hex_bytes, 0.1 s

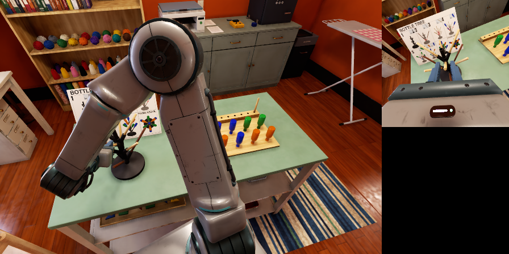R -290 486 402, -5 50 86, 99 13 -2, 24. Base. Head -28 46. Camera 789, 0 71 70, 100 0 0

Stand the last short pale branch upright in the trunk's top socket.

8D78638B37CE7EE818BE2800800800800800
